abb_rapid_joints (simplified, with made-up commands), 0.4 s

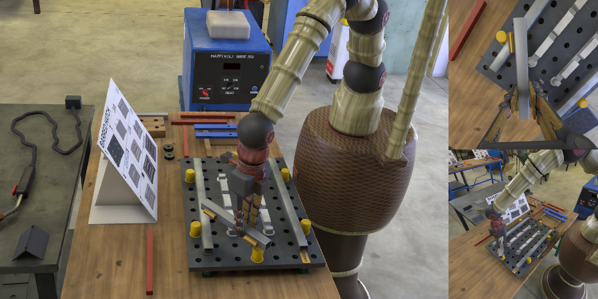R joints -45 24 29 82 0 45 -85, 466 438 121, -1 -1 -100, -76 -65 1, 24. Torso joints 290. Base. Camera 694 1383 933, -14 -84 -52, -99 12 7
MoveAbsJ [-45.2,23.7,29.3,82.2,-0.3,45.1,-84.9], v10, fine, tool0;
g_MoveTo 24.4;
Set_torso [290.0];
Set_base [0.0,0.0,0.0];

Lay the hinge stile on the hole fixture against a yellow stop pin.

MoveAbsJ [-47.1,21.6,30.2,84.6,-0.4,43.9,-100.5], v80, fine, tool0;
g_MoveTo 0.0;
Set_base [-0.1,0.0,0.0];
